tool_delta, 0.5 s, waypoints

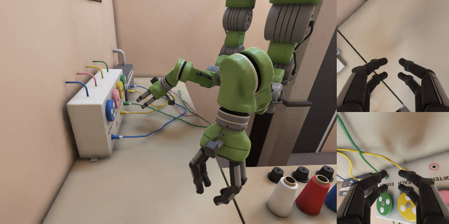R -107 366 797, -66 68 32, -43 0 -90, 24, tips 19 -20 146, 18 20 147, -18 20 146, -18 -20 146. L 103 337 283, -15 97 -21, -78 1 62, 24, tips 18 20 146, 18 -20 147, -18 -20 147, -18 20 146. Base. Camera 474, 1 47 89, 100 -2 0

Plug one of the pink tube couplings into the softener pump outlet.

R456320544537495532500i500500501m500500500r500500500 L500500500500500500501t500500500i500500500m500500500r500501500 B500500500
